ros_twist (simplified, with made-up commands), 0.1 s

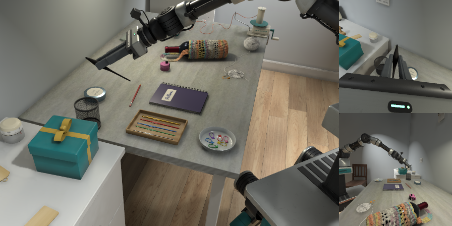R 638 -573 215, 79 -31 -53, -36 -93 0, 19. Camera 886 386 728, -38 -71 -59, -89 45 4

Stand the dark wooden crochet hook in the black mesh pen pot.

twist: {linear: {x: 0.014, y: 0.003, z: 0.007}, angular: {x: 0.00, y: 0.00, z: 0.00}}
gripper: {position: 0.011}
